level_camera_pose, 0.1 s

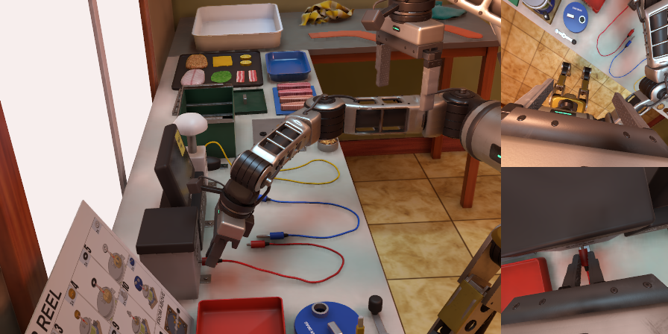R -106 713 926, -41 91 -1, -2 0 100, 14. L 237 371 909, 0 100 0, -39 0 92, 110. Base. Camera 769, -2 49 87, 100 4 0
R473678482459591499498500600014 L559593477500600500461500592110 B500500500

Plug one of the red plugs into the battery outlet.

R471678482458591499498500600000
